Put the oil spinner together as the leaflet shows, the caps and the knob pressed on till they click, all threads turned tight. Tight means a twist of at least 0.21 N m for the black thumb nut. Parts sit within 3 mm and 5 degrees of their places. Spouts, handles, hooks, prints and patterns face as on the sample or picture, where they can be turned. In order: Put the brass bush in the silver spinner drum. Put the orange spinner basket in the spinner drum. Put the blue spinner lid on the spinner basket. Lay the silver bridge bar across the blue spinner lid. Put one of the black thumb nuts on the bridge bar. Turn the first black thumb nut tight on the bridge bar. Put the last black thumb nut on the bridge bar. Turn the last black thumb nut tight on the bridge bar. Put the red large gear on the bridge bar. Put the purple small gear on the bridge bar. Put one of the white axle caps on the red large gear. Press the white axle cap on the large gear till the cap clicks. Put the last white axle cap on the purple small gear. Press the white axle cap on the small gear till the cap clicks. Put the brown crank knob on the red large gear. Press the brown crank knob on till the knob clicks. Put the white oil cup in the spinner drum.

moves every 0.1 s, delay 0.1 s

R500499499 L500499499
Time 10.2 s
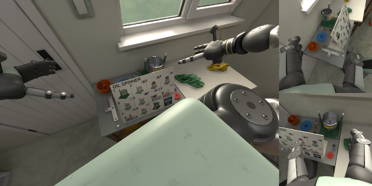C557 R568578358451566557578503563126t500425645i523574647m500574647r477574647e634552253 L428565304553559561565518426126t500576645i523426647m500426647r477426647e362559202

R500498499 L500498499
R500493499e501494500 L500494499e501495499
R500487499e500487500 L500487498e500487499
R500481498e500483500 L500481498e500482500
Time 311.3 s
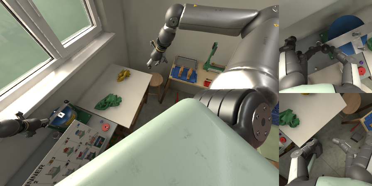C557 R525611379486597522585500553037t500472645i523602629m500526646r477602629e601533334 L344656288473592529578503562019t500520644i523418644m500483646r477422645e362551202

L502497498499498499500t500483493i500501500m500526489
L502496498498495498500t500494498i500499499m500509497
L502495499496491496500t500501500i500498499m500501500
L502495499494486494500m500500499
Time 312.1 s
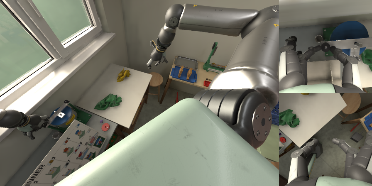C557 R525611379486597522585500553037t500472645i523602629m500526646r477602629e601533334 L344654288474596511546503589024t500522644i523418644m500480646r477423645e363550214

L500502500500481500500
L500499499500493500500t500501500m500499500
Li500493496m500499500r500492496
Li500487492r500484491
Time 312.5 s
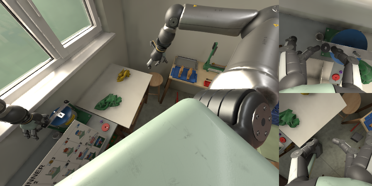C557 R525611379486597522585500553037t500472645i523602629m500526646r477602629e601533333 L344655288473596504524503597028t500524644i523418644m500478646r477422645e364551220

L500500499t500499501i500480486m500500501r500476484
L499501500t500496501m500504501
L499501500500501500500
L500501499500502500500t500495500m500505500
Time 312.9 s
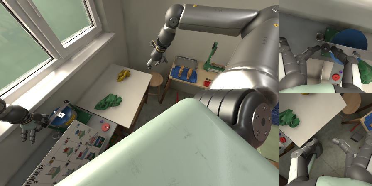C557 R525611379486597522585500553037t500472645i523602629m500526646r477602629e601533333 L344655288473596504525503597026t500523645i523399631m500479647r477400631e364551220

Lt500494498m500510497r500500501
L500499498500503500500t500486494i500503503m500523490r500504504
L500500499500505500500t500478490i500507506m500533483r500506505
L500499499500510501500t500480491i500508506m500530485r500508506
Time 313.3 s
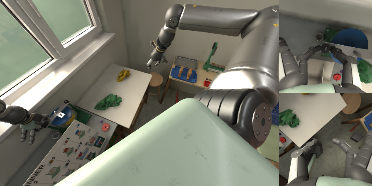C557 R525611379486597522585500553037t500472645i523602629m500526646r477602629e601533333 L344656288473596505529503596020t500520645i523400632m500482646r477401632e364551220

L501499498500515501500t500478491i500507506m500532484r500507505
L501499498500517500500t500477490i500506505m500534483r500507505
L500499498500517500500i500507504m500535482r500507504
L501499498500513500500i500505503r500507504
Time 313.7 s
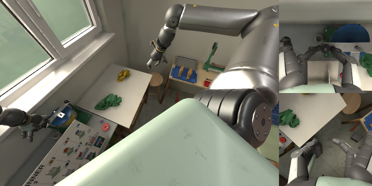C557 R525611379486597522585500553037t500472645i523602629m500526646r477602629e601533333 L343656288474596511550504587019t500520645i523409639m500483646r477410638e363550215

L503499497500509500500m500532484r500507504
L504499497500507500500t500479491m500530485r500507504
L504499497500506500500t500480491m500528486r500507504
L503499497500506500500t500481492m500527487r500507503
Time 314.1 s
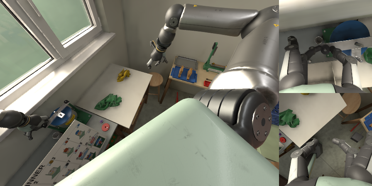C557 R525611379486597522585500553037t500472645i523602629m500526646r477602629e601533333 L343656288475596514558504582019t500520645i523416643m500483646r477417643e363550213

L503499497501507500500
L503499496502511502500
L503499496503514504500
L503499495505515505500
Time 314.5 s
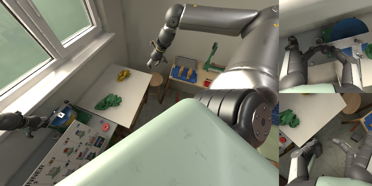C557 R525611379486597522585500553037t500472645i523602629m500526646r477602629e601533333 L343656288474595519568503574019t500520645i523416643m500483646r477423645e363550210

L503499495506514505500m500526488
L503499495504509504500
L502499497
L501499498500501500500
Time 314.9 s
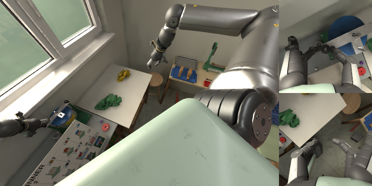C557 R525611379486597522585500553037t500472645i523602629m500526646r477602629e601533334 L344656288472591529578504562019t500520645i523416643m500483646r477423645e362551202

hold
Lt500486495i500496498m500520492
L502498498499498499500t500495499i500499499m500507498
L502497498497495497500t500501500i500501500m500499500
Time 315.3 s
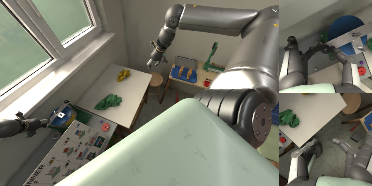C557 R525611379486597522585500553037t500472645i523602629m500526646r477602629e601533333 L344656288472592529578504563020t500520645i523415643m500483646r477423645e362551202

L501496499495491496500i500501501
Re498499501 L501496499494485495500t500501499e501495526
L501497500495477495500m500500499e502497530
Re499500501 L501498501497471495500t500502500i500498499m500497500r500495498
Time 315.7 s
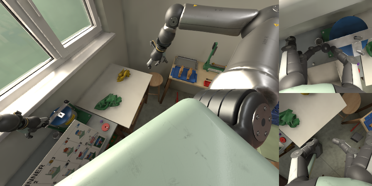C557 R525611379486597522585500553037t500472645i523602629m500526646r477602629e601533333 L344655287474595518566504575024t500523645i523416643m500481647r477423645e362549208

L501501501499467497500t500503500i500497498m500495500e504504529
L501503500499469499500
L500500501500481500500
Li500493496m500499500r500491495
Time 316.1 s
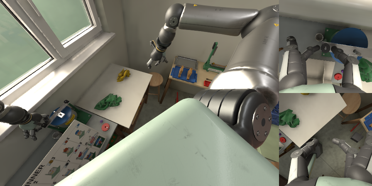C557 R525611379486597522585500553037t500472645i523602629m500526646r477602629e601533333 L344655288473596504527503596030t500525645i523415643m500477646r477418643e364550219

Li500491494r500487492
L500499498i500487490r500485490
Li500492494r500488492
Li500492494r500491493
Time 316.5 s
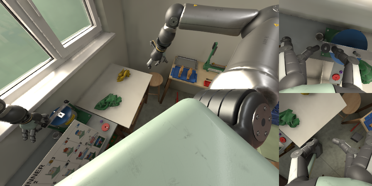C557 R525611379486597522585500553037t500472645i523602629m500526646r477602629e601533333 L344655288473596504525503597031t500526645i523406636m500476646r477405635e364551220

Lt500496500i500493494m500503500r500494495
L501500499500499501500t500495500m500505500
L501500499500500501500t500495500
Lt500495500m500505500
